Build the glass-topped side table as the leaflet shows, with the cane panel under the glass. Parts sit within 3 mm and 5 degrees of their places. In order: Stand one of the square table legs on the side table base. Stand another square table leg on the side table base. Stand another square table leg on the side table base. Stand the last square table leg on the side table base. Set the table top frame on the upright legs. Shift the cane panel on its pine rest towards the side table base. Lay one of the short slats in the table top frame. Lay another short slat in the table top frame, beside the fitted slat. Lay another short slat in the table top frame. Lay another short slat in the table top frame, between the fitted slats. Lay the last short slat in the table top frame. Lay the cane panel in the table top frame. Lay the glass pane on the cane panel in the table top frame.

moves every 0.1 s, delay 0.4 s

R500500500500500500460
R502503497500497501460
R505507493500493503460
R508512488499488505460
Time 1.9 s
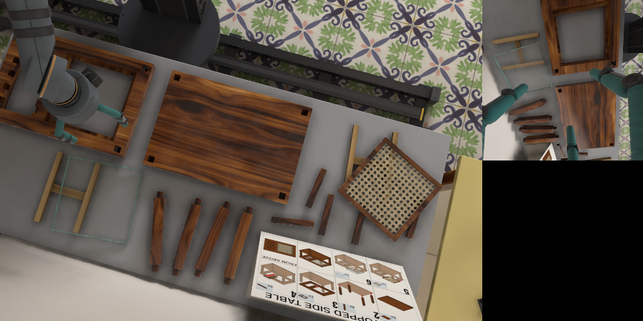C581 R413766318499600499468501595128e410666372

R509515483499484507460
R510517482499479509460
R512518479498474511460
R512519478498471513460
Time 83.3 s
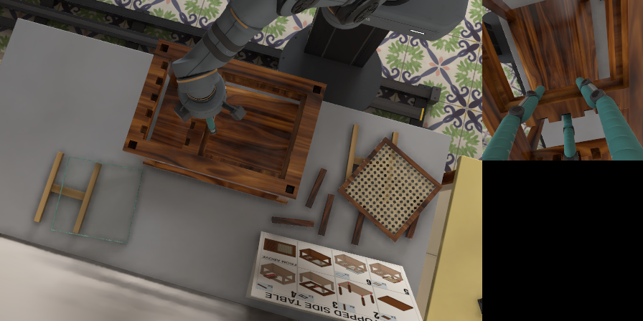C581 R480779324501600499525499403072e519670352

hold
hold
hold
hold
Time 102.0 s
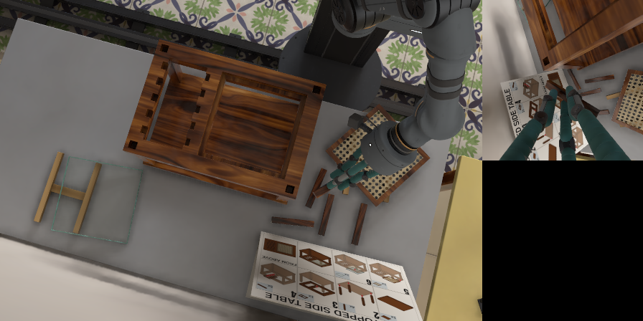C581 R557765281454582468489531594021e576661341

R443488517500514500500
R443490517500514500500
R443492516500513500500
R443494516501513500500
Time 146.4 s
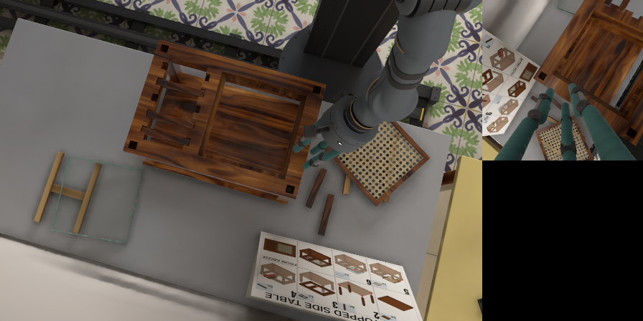C581 R542758295465591478419482555035e564636333

R520548481489502493500
R504554480489502493500
R495558480490502493500
R491558480490501494500
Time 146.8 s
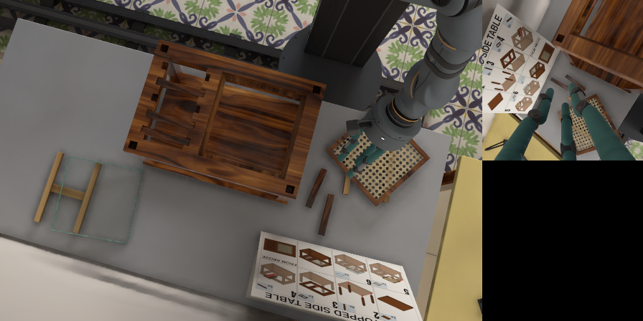C581 R567764291473589463420501560035e577643337

R489557481491501494500
R488554482491501495500
R489546485493501496500
R491535489495500497500
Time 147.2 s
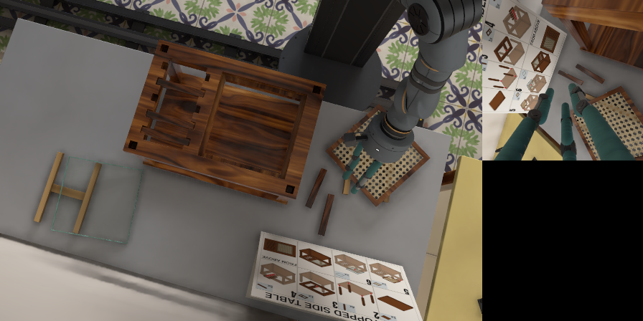C581 R572787283479585452424517563035e578669337

R494519493497500498500
hold
hold
hold
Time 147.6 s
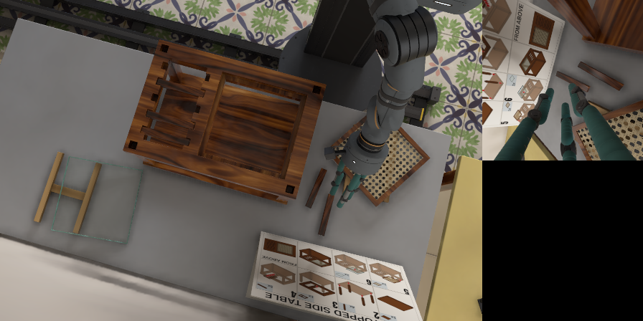C581 R568810275483580443427529562035e573696338

hold
hold
R499501500
hold
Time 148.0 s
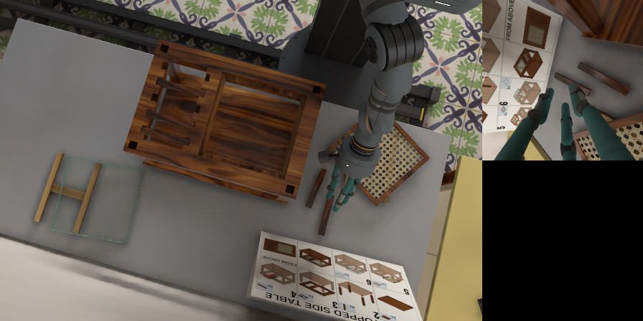C581 R567815274484579441428532561035e571702339

hold
hold
R497512494
R495524488501500501500
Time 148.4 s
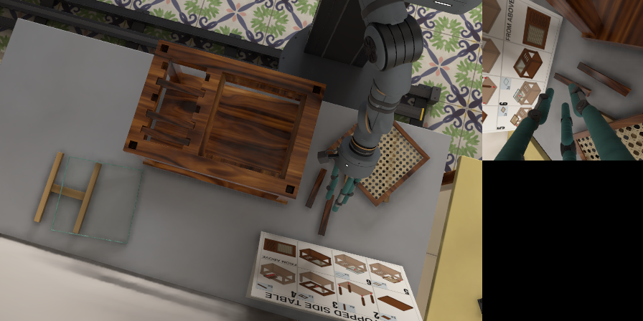C581 R567815274484579441428532561035e571702339

R494528486501501501500
R495525486
R495521488
R496517489
R497513491
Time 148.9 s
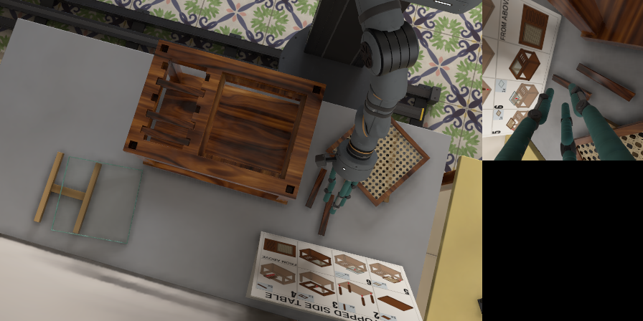C581 R565820271484579441427531562035e570707336

R498509493
R499504497
R500501499
hold
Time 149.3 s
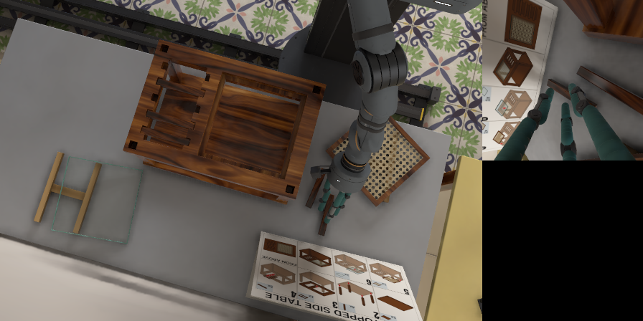C581 R563830266483579442428530562035e568717332

R500500500500500500465
hold
hold
hold
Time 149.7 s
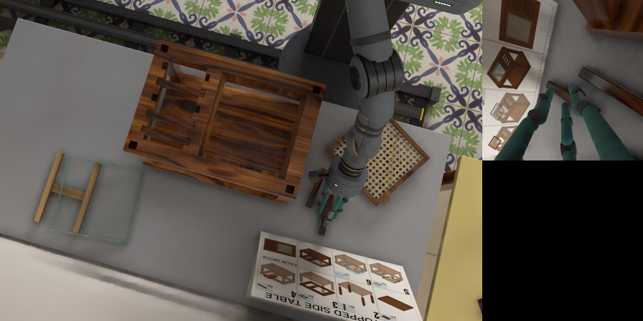C581 R563832264483579441428530562035e568720331

hold
hold
hold
hold
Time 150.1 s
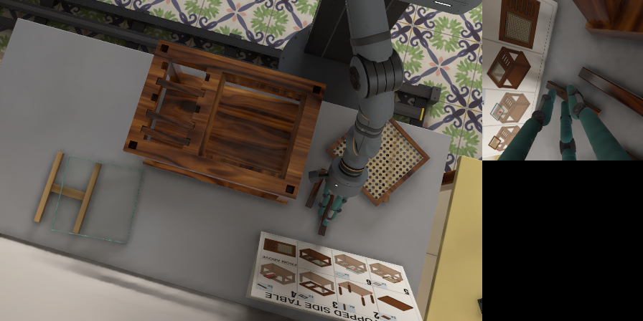C581 R563832264483579441428530562023e568720331

hold
hold
hold
hold
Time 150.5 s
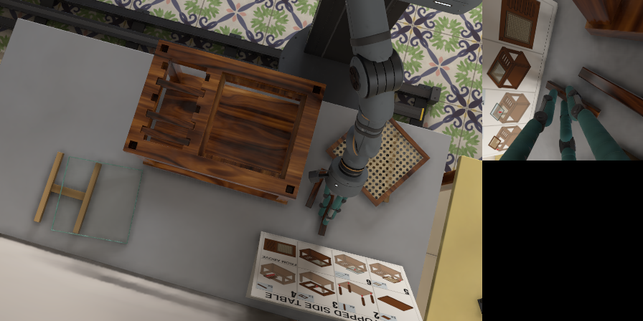C581 R563832264483579441428530562021e568720331

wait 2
R500489501
R501477501
R502468501501502500500
R503463502501505500500
R505454502501508500500
R506446503501510499500
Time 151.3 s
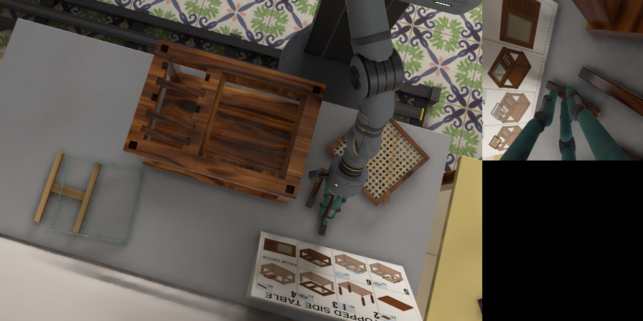C581 R563831264483579441428531562021e568719331

R506441504501512499500
R506441505501514500500
R505441505501515500500
R503442506501516500500
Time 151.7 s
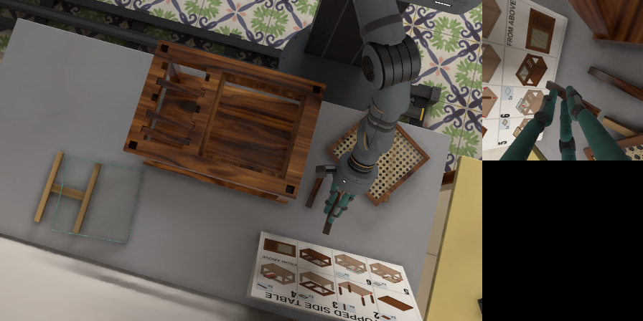C581 R565814265480580443432531567021e571702330

R498442509502516500500
R491444514502517500500
R477453520501518500500
R464465525501518500500
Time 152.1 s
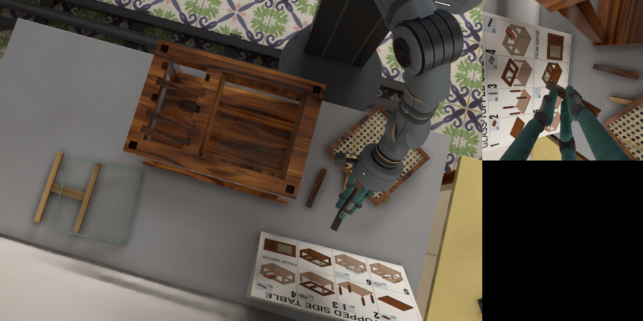C581 R567788266471580448446531578021e578676329

R454477528501518499500
R448488530501518499500
R446495530501518499500
R446498530501518499500
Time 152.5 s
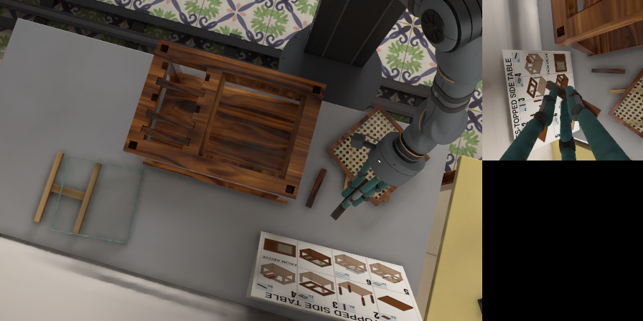C581 R565767271462581456464531588021e579654331

R446499530502518499500
R446500530501518500500
R447500530501517500500
R447500530501517500500e468501510
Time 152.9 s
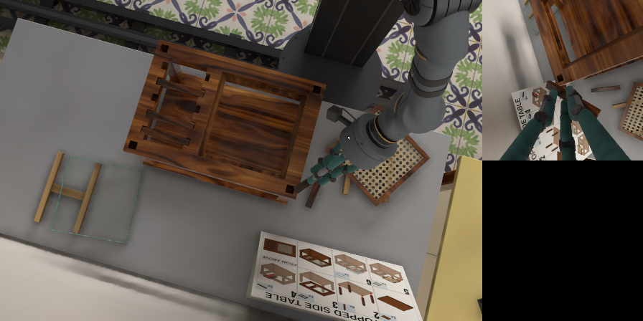C581 R541758285452583470492530595021e567646335

R447500530501516499500
R447500530501516499500
R447500530501515499500
R448500529500515500500
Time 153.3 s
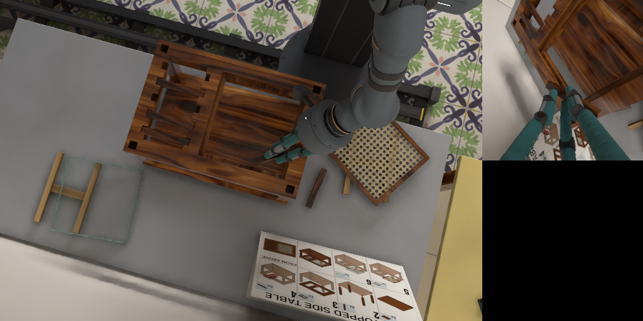C581 R518758298447584485518528594021e554645338

R448501529500514500500
R448503530501513500500
R449507529501512500500
R452510527500511500500
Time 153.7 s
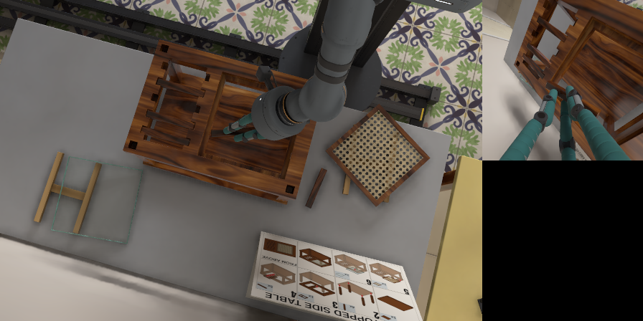C581 R495758310447585499541526587021e539645342

R461511522500508501500
R471510517500505501500
R485506508500503501500
R496502501
